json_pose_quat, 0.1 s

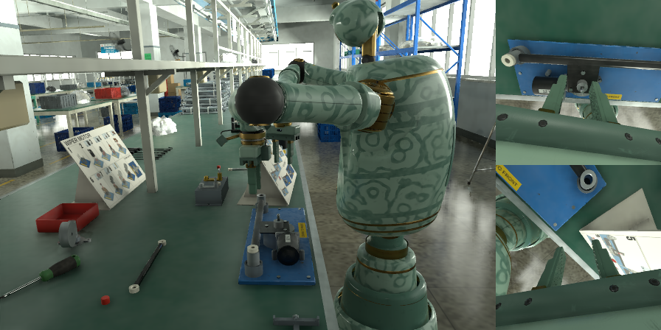R 346 -97 180, 0 1 -100, 96 -27 -1, 41. L 354 225 181, -2 2 -100, 4 -100 -2, 35. Base. Camera 59 1193 500, 30 -92 -25, -95 -30 -4
{"right": {"position": [0.346, -0.097, 0.180], "rotation": [0.005, -0.796, -0.605, -0.003], "gripper": 0.041}, "left": {"position": [0.354, 0.225, 0.181], "rotation": [0.008, -1.000, -0.022, 0.008], "gripper": 0.035}, "base": [0.000, 0.000, 0.000]}

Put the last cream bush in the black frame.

{"right": {"position": [0.346, -0.098, 0.180], "rotation": [0.006, -0.796, -0.605, -0.003]}, "left": {"position": [0.354, 0.223, 0.181], "rotation": [0.009, -1.000, -0.022, 0.008]}, "base": [0.011, -0.017, -0.100]}
